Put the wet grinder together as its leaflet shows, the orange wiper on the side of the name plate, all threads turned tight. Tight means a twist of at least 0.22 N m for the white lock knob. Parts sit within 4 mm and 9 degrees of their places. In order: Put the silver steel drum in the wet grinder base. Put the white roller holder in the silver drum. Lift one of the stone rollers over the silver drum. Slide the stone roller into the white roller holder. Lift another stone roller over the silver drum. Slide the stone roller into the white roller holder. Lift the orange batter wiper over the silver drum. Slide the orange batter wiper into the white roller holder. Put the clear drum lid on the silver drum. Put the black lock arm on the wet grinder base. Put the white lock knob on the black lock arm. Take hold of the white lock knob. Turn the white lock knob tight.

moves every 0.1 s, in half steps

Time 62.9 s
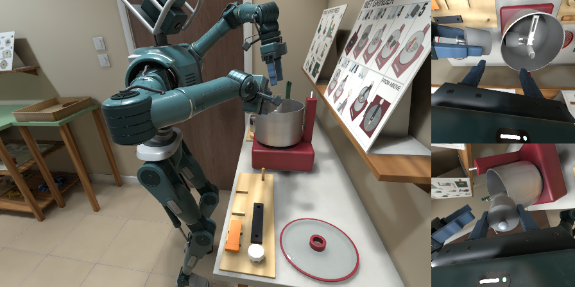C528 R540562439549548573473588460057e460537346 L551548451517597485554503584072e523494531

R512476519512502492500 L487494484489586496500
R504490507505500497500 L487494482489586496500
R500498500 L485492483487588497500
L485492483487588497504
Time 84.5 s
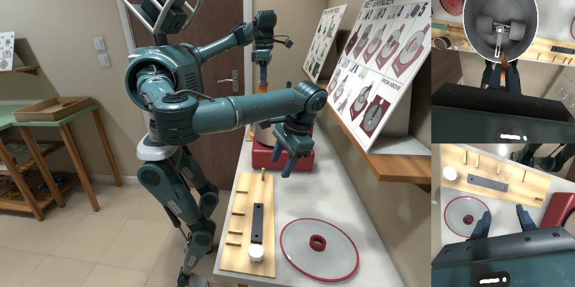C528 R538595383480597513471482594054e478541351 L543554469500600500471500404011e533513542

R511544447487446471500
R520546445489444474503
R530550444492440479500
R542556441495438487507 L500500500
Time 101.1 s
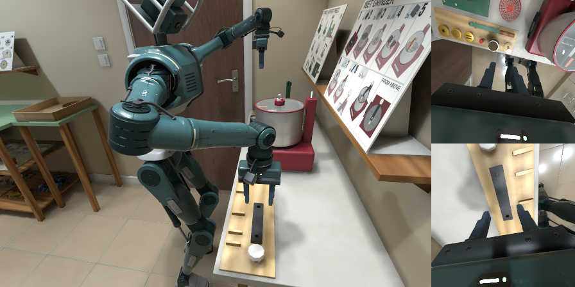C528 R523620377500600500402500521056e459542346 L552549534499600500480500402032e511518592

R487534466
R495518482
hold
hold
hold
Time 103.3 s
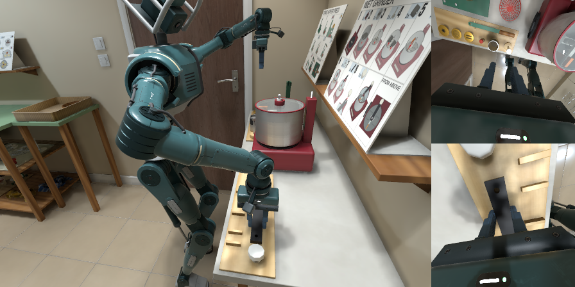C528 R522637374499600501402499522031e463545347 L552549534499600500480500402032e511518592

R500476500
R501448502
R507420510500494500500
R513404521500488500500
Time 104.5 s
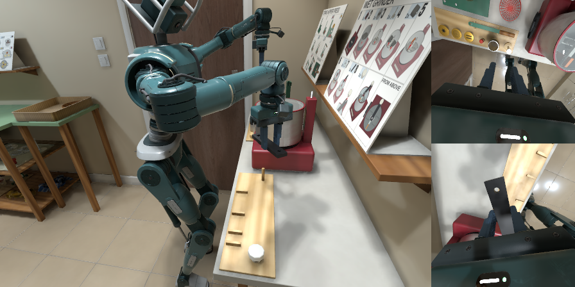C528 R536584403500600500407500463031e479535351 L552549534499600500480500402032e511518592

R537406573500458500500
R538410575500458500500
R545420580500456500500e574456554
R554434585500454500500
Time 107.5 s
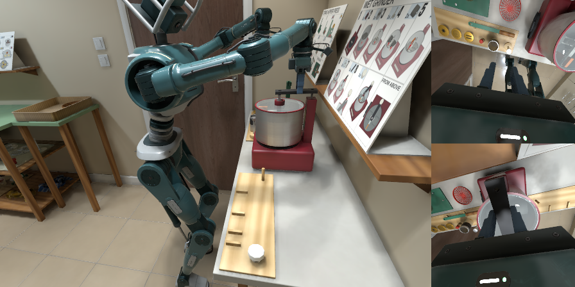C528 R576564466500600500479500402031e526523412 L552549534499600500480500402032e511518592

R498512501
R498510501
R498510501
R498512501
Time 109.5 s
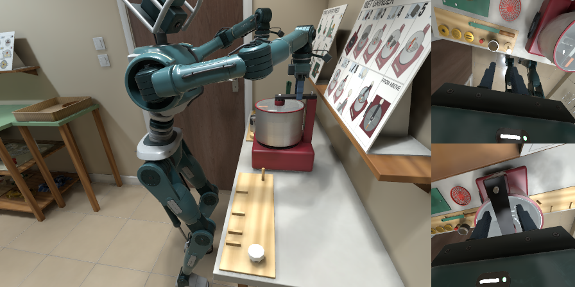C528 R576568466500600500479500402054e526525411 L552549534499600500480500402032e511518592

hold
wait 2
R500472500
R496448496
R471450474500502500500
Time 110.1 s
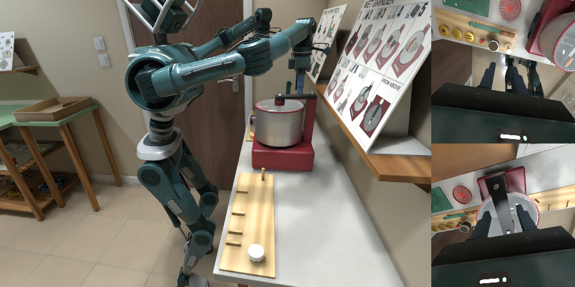C528 R575562465500600500479500402054e526523411 L552549534499600500480500402032e511518592

R445468449500504500500
R425488426500506500500
R411502413501508502500
R405510409501508502500
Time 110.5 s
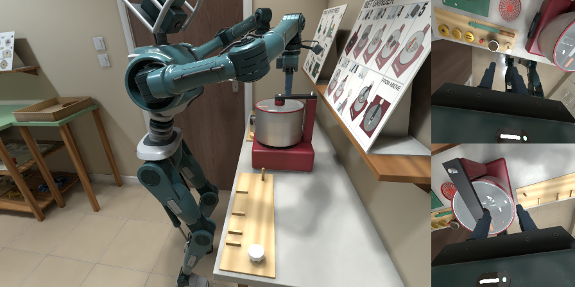C528 R558560449501600501474501403054e519522391 L552549534499600500480500402032e511518592

R404512407501508502500
R408518405499508503500
R414526400499508503500
R430540396499508503500
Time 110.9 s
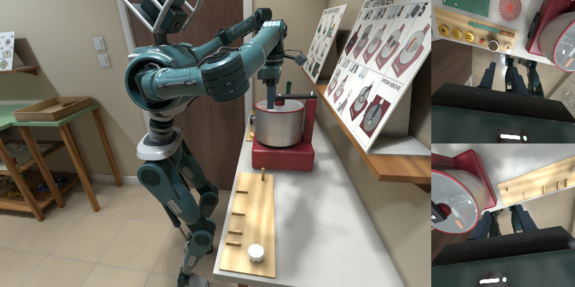C528 R540564428501600500468501405054e504526368 L552549534499600500480500402032e511518592

R444556394499508503503e403530419
R459568391499508503500
R468574391501508502504
R471576394500508500500
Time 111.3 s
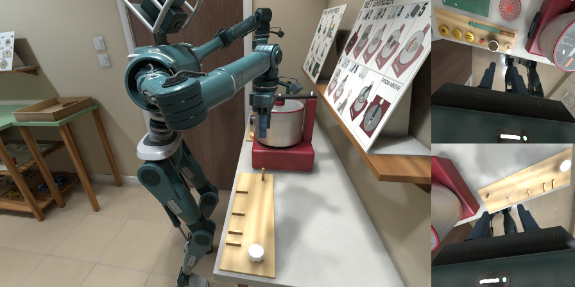C528 R531579405500600501463501407058e482534353 L552549534499600500480500402032e511518592

R473576393498506501500
R473576393498506501500
R473576393498508501503
R471576394498508501500
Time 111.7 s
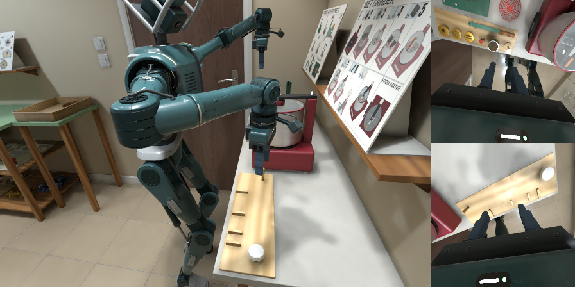C528 R526595382499600501458500409061e462539347 L552549534499600500480500402032e511518592

R471576394500508500500
R471574394499508498500
R471574394497508499500
R475570401497508499500
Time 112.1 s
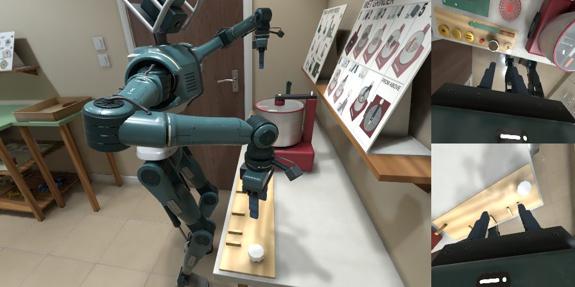C528 R520611360500600500453500412061e449539346 L552549534499600500480500402032e511518592

R477564411498506501500
R481548431500504500500
R487532453499504498500
R493516477
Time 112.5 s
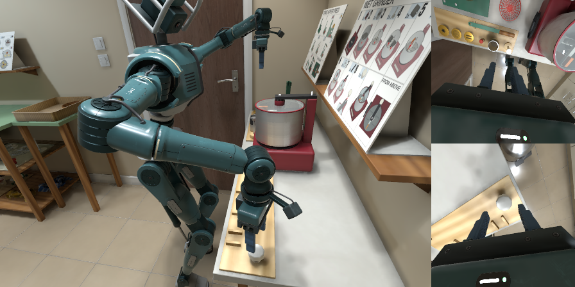C528 R516621347500600500450500414061e447539346 L552549534499600500480500402032e511518592

hold
hold
hold
hold
R503512501500508500500
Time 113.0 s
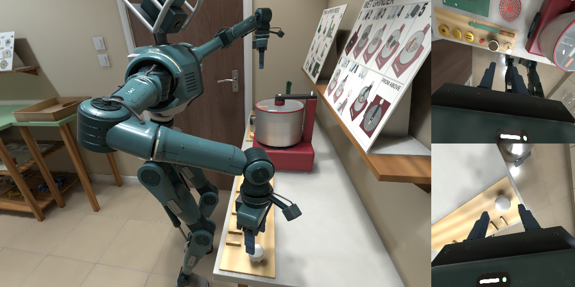C528 R517621347500600500449500414061e446539346 L552549534499600500480500402032e511518592

R503526501500518500500
R502542499500522500500
R502548499500518500500
R500546500500510500500
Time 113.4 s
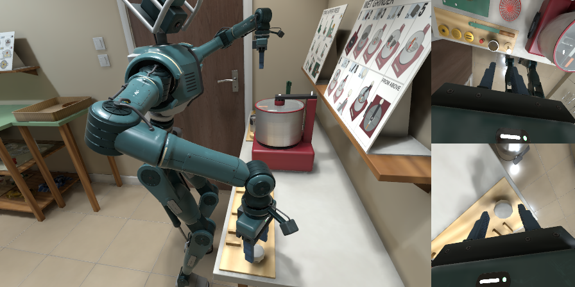C528 R517630347500600500438500422061e450541346 L552549534499600500480500402032e511518592

R500538500
R500522500
hold
hold
R500498500500500500460
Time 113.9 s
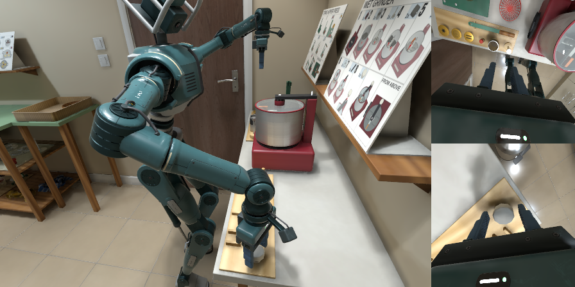C528 R517634347500600500437500422061e452542346 L552549534499600500480500402032e511518592

R500500500500500500460
R500500500500500500460
R500500500500500500460
R500500500500500500460
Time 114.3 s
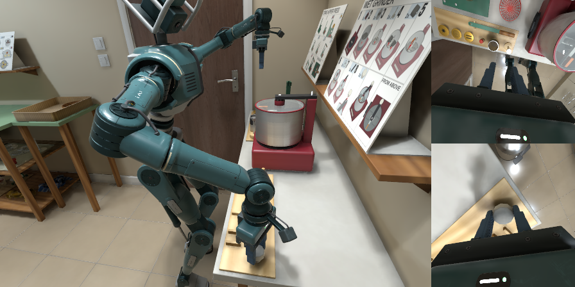C528 R517634347500600500437500422040e452542346 L552549534499600500480500402032e511518592

hold
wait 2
R500474500
R501444502
R505418515
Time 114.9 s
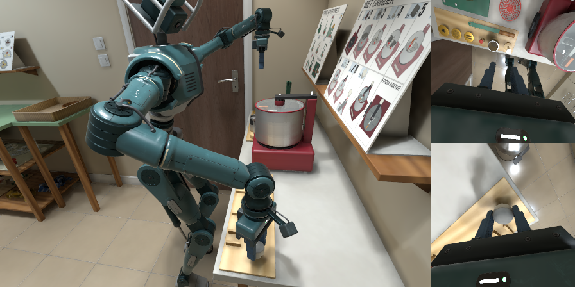C528 R517628347500600500437500422039e450541346 L552549534499600500480500402032e511518592

R513406534500496500500
R523406563501492502500
R530414586501490502500
R534420599501490502500
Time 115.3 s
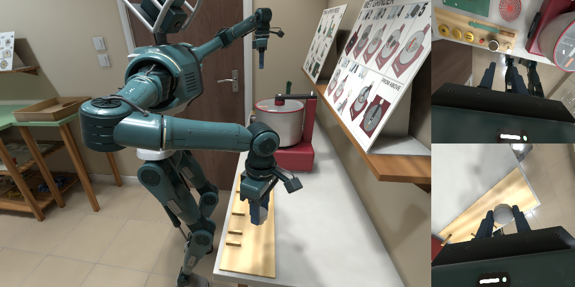C528 R521609359500600500441500419039e449539346 L552549534499600500480500402032e511518592

R534420599502490499500
R534420599502490499500e560494503 Le500502500
R534420599501488502500
R536420598501488502500
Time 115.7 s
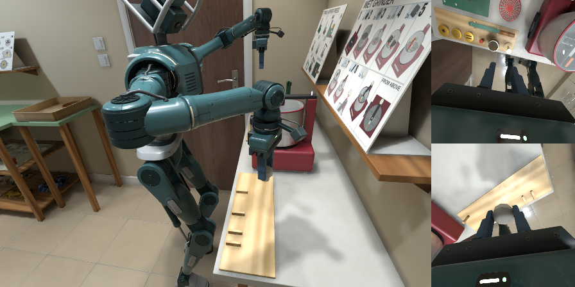C528 R528591380500600500448500415039e461538346 L552549534499600500480500402032e512518592

R534422599501490502500
R533420597502490499500
R532420600502488499500
R532422600500488500500e593462543
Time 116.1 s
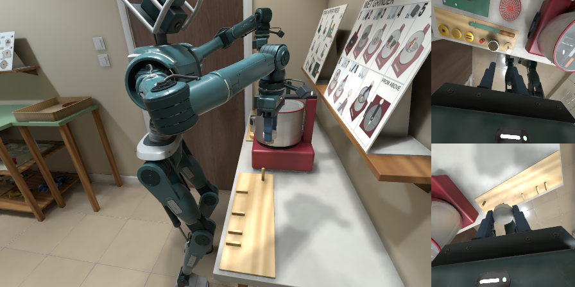C528 R535574401500600500455500411039e480534352 L552549534499600500480500402032e512518592

R536422598500488500500
R543426599502486499500
R552436599502482499500e586450573
R566452596500476500500e580446583
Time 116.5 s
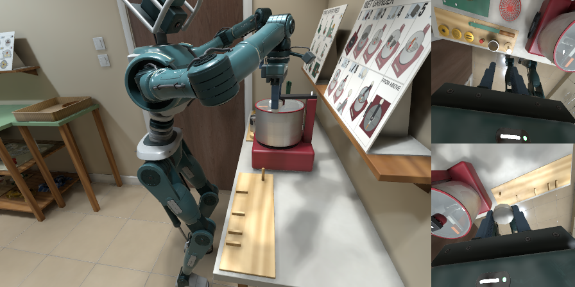C528 R542560419500600500463500407039e500524365 L552549534499600500480500402032e512518592

R580466592500470500500e578460593
R591478587500466500500e572476598
R597486586501464497500
R599488585501464497500
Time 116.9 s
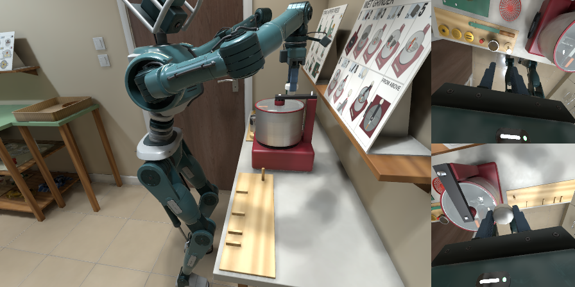C528 R562553441499600500489500401039e516518387 L552549534499600500480500402032e512518592

R597490581499464498500
R588492572499468498500
R579492563500472496500
R564492551500476496500
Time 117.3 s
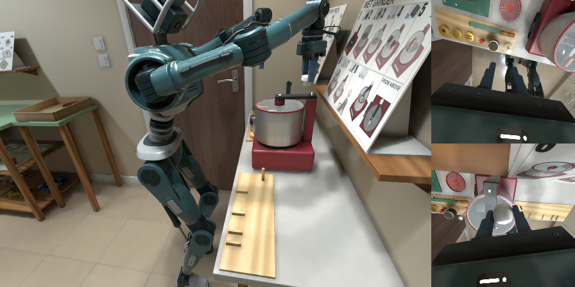C528 R581550458499600500512500401039e524516414 L552549534499600500480500402032e512518592

R547496537499482498500
R530498519499490498500
R513500504
hold
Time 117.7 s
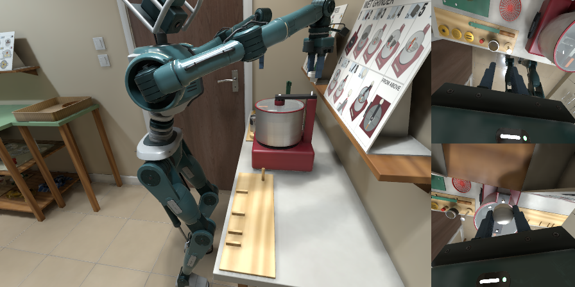C528 R588549464500600500521500402039e524515429 L552549534499600500480500402032e512518592

hold
hold
hold
R500510500500492500500
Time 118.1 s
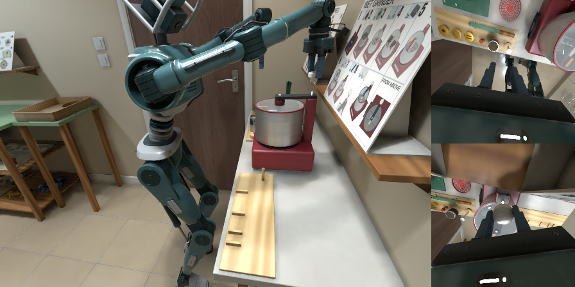C528 R588549463500600500521500402039e524515429 L552549534499600500480500402032e512518592

R500518500501484502500
R500524500501480502500
R500526500503478501500
R500526500500484500500
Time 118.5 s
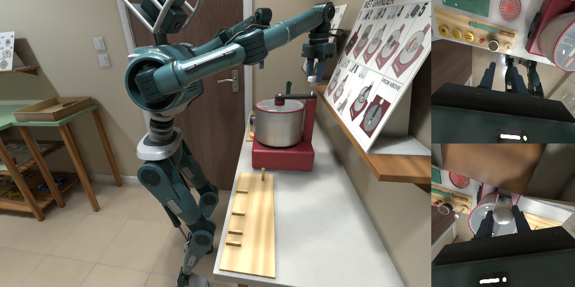C528 R588554463499600500534501406039e525518426 L552549534499600500480500402032e512518592

R500522500500492500500
hold
R500502500
hold
hold
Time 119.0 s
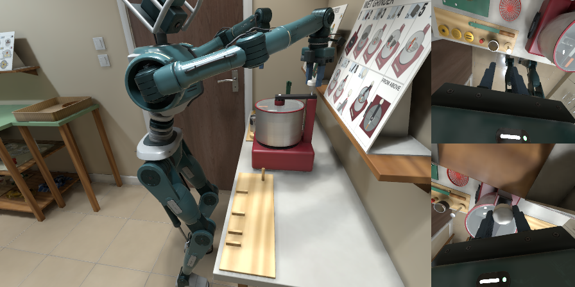C528 R588557463499600500537501407039e526519425 L552549534499600500480500402032e512518592

R500502500
R500508500
R500512500
R498512501
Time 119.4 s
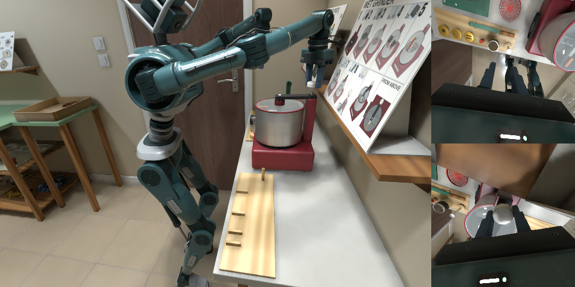C528 R588559464499600500537501407039e526520425 L552549534499600500480500402032e512518592

R498512501
R498512501
R498512501
R498508501
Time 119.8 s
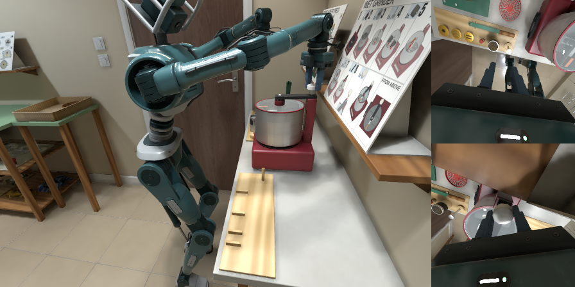C528 R588561464500600500537500407039e526521423 L552549534499600500480500402032e512518592

R500500500500500500500
R498500501
hold
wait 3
R498500501501548502507
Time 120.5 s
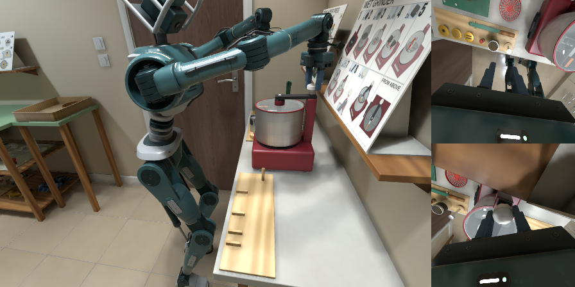C528 R588561463500600500534500406039e526521423 L552549534499600500480500402032e512518592

R498500501501598502500
R498500501500620500500
R498500501502622499500
R499500503502622499500
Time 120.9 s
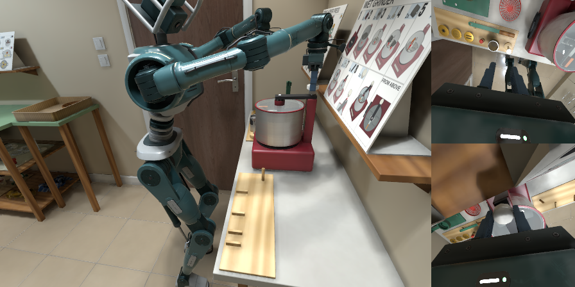C528 R588561463500600500450500414040e526521423 L552549534499600500480500402032e512518592

R499500503502622499500
R499500503502622499500
R499500503502622499500
R499500503502620499500
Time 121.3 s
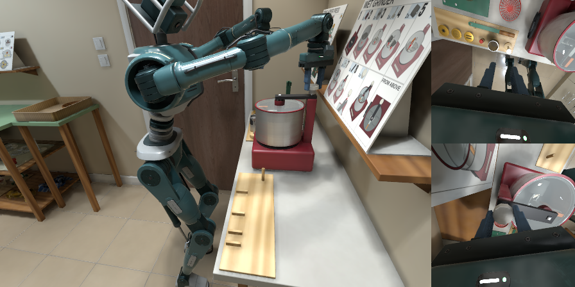C528 R588561463500600500401500486040e526521423 L552549534499600500480500402032e512518592

R499500503501620497500
R499500503501622497500
R501498502501622497500
R501498502501622497500
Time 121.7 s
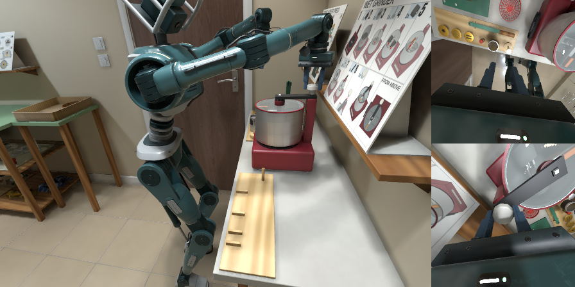C528 R587561463500600500427500568040e526520423 L552549534499600500480500402032e512518592

R501498502501614497500
R501498502499572498500
R501498502499526498510
R501498502499504498506
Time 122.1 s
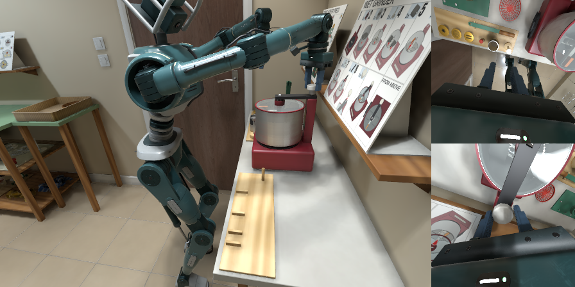C528 R587561464500600500462500593048e526520423 L552549534499600500480500402032e512518592

hold
hold
R500500500500492500500
R500500500500450500500
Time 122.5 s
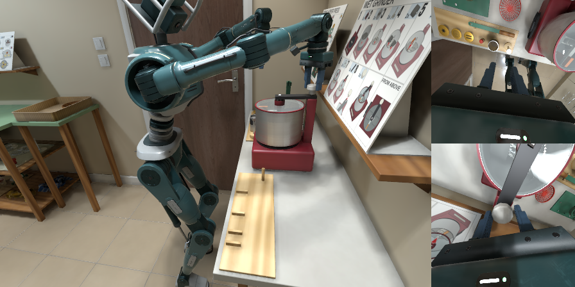C528 R588561464501600500457500590046e526520423 L552549534499600500480500402032e512518592

R500502500500404500500
R500502500498384501500
R500500500498380501500
R500500500500378500500
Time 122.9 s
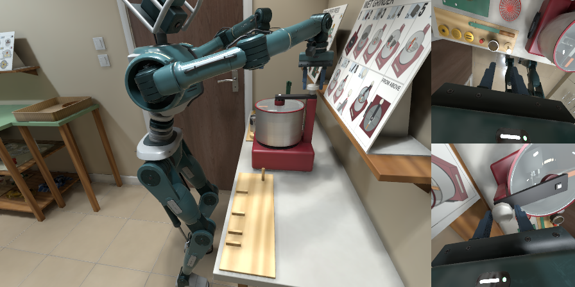C528 R588561464501600500404501527046e526520423 L552549534499600500480500402032e512518592

R500500500500378500500
R500500500500378500500
R500500500498378501500
R500502500498380501500
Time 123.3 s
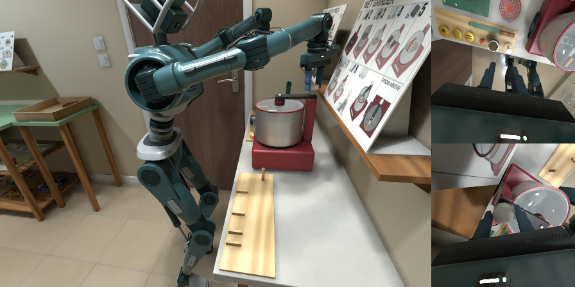C528 R588561464500600500419501441046e526521423 L552549534499600500480500402032e512518592

R500500500500380500500
R499500498500378500500
R499500498498378501500
R500500500498380501500
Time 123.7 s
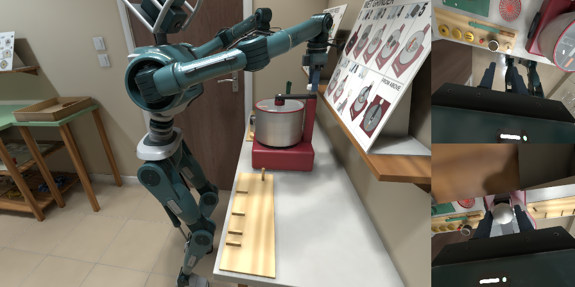C528 R587561464500600500495500400046e526522423 L552549534499600500480500402032e512518592

R501500502500388500500
R500500500500428500500
R500500500500472500490
hold
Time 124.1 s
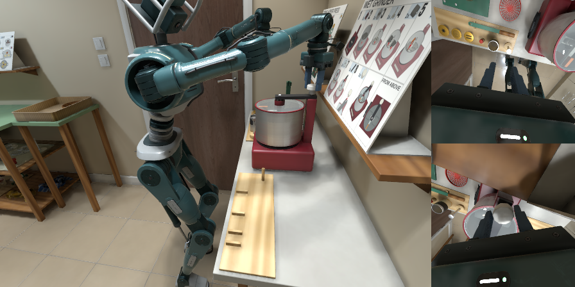C528 R588561463500600501538501408041e526522423 L552549534499600500480500402032e512518592

hold
hold
R498500501500508500500
R499500503500550500500
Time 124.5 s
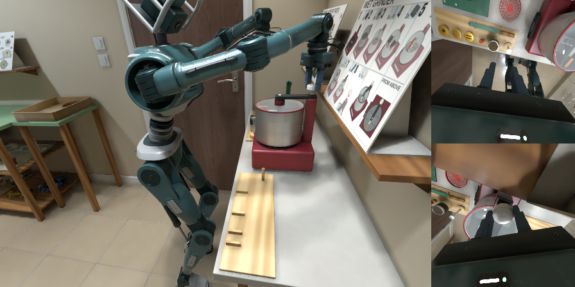C528 R588561463500600501532501405040e526522423 L552549534499600500480500402032e512518592

R499500503500596500500
R499500503500618500500
R499500503500622500500
R499500503502622499500
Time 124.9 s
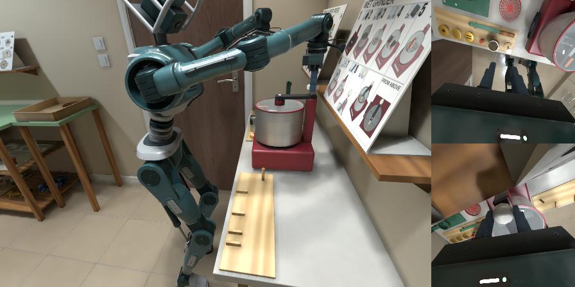C528 R588561463500600500450500414040e526521423 L552549534499600500480500402032e512518592

R499500503502622499500
R501500502502622499500
R501500502502622499500
R501500502502622499500
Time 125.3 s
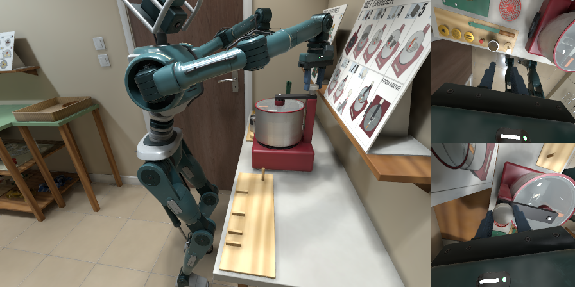C528 R588561463500600500401500486040e526521423 L552549534499600500480500402032e512518592

R501500502502620499500
R501500502501620497500
R501500502501622497500
R501500502501622497500
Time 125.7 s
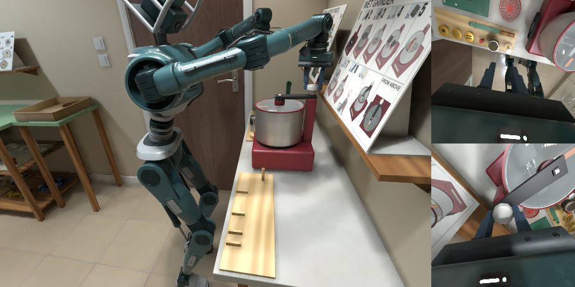C528 R588561463500600500420500560040e526521423 L552549534499600500480500402032e512518592

R501500502499614498500
R500500500499572498500
R500500500499526498510
R500500500500504500506
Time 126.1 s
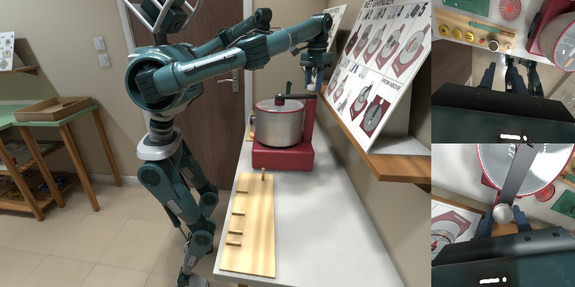C528 R588561464501600500462500593046e526520423 L552549534499600500480500402032e512518592

hold
R500500500
R500500500499492498500
R500500500499450498500
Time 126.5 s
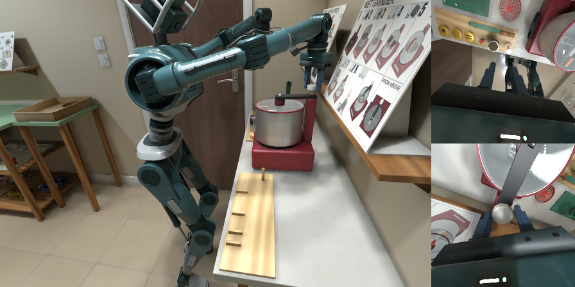C528 R587561464501600500456500590046e526521423 L552549534499600500480500402032e512518592

R502500499498406501500
R500500500498384501500
R499500503500378500500
R500500500500378500500
